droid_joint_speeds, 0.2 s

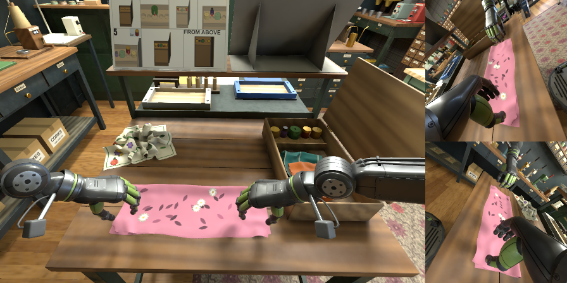R joints 102 57 -121 124 95 -28 -17, 372 -107 55, 3 7 -100, 26 96 7, 51, tips 15 14 124, 21 80 126, 4 80 126, -13 78 122, -28 80 110. L joints 96 79 -110 121 106 -41 -37, 380 246 61, 5 -6 -100, -39 92 -8, 38, tips 15 -19 124, 21 -72 125, 4 -72 125, -13 -73 122, -28 -74 109. Torso joints 356. Base. Head 0 40. Camera 107 14 538, 76 -1 -64, 0 -100 1

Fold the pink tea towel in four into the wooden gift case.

[0.11, -0.69, 0.19, -0.32, 0.35, -0.19, -0.01, 0.43, 0.000, 0.000, 0.000, 0.000, 0.000, 0.000, 0.000, 0.000, 0.000, 0.000, 0.008, 0.000, 0.000, 0.009, -0.001, 0.24, -0.10, 0.17, -0.31, 0.07, -0.41, 0.28, 0.62, 0.000, 0.000, 0.000, 0.000, 0.000, 0.000, 0.000, 0.000, 0.000, 0.000, 0.000, 0.000, 0.000, 0.000, 0.000, -0.004, 0.000, 0.000, 0.00, 0.00, 0.00]
